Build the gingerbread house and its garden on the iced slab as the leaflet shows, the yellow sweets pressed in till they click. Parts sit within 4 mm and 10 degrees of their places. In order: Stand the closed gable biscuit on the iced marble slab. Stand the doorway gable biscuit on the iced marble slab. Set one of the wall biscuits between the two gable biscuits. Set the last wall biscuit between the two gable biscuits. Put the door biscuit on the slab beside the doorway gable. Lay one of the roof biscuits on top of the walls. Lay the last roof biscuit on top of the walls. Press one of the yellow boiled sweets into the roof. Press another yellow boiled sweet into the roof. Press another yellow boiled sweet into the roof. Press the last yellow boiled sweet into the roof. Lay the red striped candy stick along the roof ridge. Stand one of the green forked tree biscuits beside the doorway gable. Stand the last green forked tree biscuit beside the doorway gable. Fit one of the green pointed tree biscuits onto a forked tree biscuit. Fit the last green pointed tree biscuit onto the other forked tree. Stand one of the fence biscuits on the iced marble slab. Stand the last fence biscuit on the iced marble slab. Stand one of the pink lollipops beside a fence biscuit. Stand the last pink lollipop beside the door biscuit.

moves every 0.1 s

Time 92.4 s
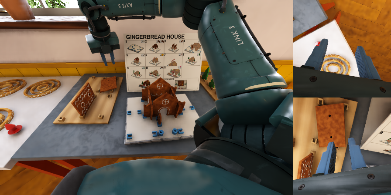C543 R457549364489595530589496545024e536497329 L381532261503600502438503421056e383502190 E468543

R550481490495489496500 L515526542502502498540
R550481490494489496500 L515526542502502498540
R551481491495489496500 L515526542502501498500
R551481490495489496500 L515526542502501498500e503496534
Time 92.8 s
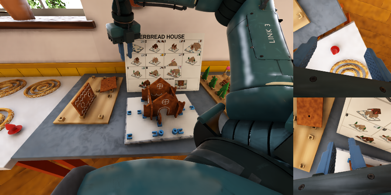C543 R479541360490597522580495560024e557496329 L388544280506600504437507423092e382501204 E468543

R550481490495489496500 L515526543502502498500e504498535
R550480491495490496500 L515526542502502498500e505501537
R551480491495490496500 L514527542502502498500
R551481490494489496500 L514526542502502498500
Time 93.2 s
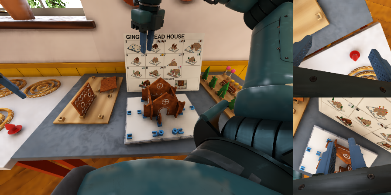C543 R502532356492599514569495572024e574499325 L395555298509599506435511425105e384501220 E468543

R551481490495489496500e530507489 L514526542502501498500
R551481490495489496500e528507488 L514527542502501498500
R551482490495489496500 L514527541502502499500
R549484492495490496500e522505486 L513526539502502499500
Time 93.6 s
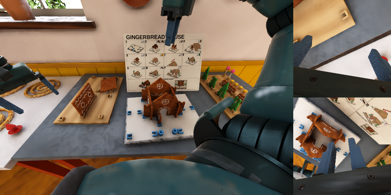C543 R524524352496600507556497583024e587504320 L401568317513599507433514427105e389507238 E468543

R543488493496491496500e520494479 L511524533502501499500
R535491493496493497500e517488476 L508520525502500499500
R521495495497496498500e510491483 L504512515
R508499499e503496493
